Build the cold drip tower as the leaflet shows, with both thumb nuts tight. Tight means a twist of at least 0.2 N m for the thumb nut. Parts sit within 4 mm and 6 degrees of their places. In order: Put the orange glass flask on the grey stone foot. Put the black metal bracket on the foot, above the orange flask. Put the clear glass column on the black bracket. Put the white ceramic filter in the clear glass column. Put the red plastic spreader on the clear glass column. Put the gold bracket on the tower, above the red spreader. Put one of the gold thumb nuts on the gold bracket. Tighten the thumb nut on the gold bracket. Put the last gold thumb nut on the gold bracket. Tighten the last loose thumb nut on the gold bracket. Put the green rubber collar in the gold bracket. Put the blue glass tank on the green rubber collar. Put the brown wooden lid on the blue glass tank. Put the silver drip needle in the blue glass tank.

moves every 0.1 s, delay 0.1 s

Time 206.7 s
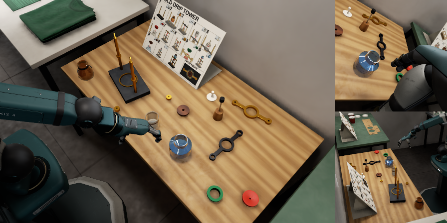C556 R476682347500600501599500517096t515488623i521606624m504606625e368597324

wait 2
Re502496500
R500501500e504492501
Re506488501
Re507486501
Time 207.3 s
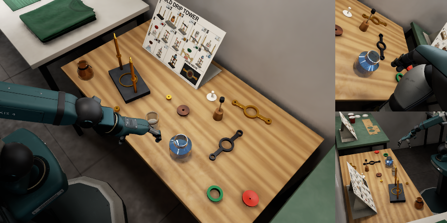C556 R476682347500600501599500517096t515488623i521606624m504606625e369595324

Re508483502
Re510481502
Re512479502
Re513478502
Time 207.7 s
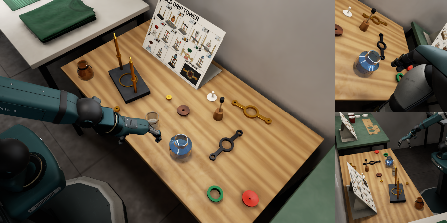C556 R476682347500600501599500517096t515488623i521606624m504606625e372588324

Re514478503
Re514479503
Re514480503
Re514481503
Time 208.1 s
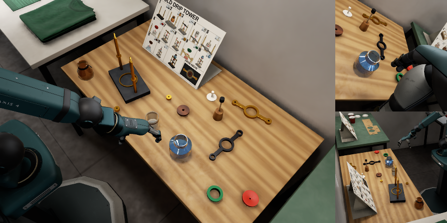C556 R476682347500600501599500517096t515488623i521606624m504606625e378578326

Re513483503
R500499500e512486502
Re509488502
hold
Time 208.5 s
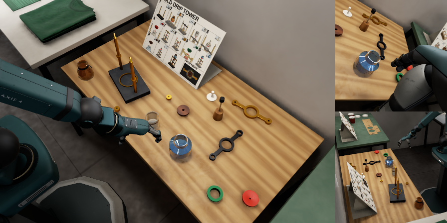C556 R476682347500600501599500517096t515488623i521606624m504606625e384571327

Re504495501
hold
hold
hold
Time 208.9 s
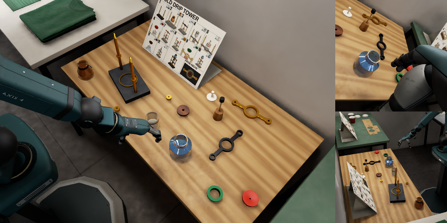C556 R476682347500600501599500517096t515488623i521606624m504606625e386568327

hold
R496492508500497500500
R491486517500494500500
R483492531500490500500
R477503543500486500500
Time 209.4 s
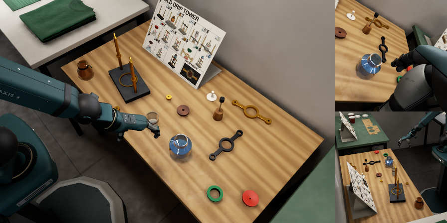C556 R475679351500600500598500521096t515488623i521606624m504606625e383568326

R475510548500484500500
R474512550500484500500
R473513552501483501500
R472514552501483501500
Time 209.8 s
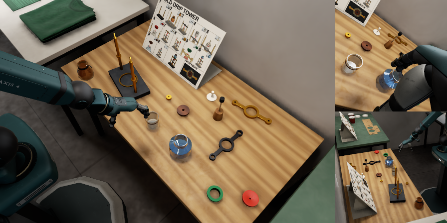C556 R465682369501600500590500543096t515488623i521606624m504606625e383568327

R472513552501483500500
R472513552501484500500
R471514552501484501500
R470514552501484501500
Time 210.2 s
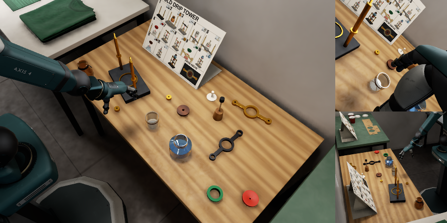C556 R454688390500600500577500564096t515488623i521606624m504606625e389569332

R468513551501485501500
R467513550501485500500
R465513548501486500500
R464513547501486501500
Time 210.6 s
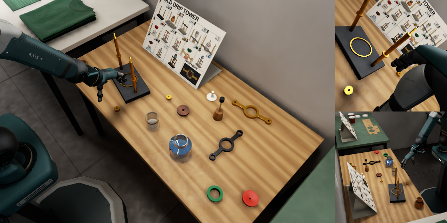C556 R442694411500600499560500580096t515488623i521606624m504606625e395571343

R464513547501487501500
R464513546501487500500
R463513546501488500500
R463513546501489501500
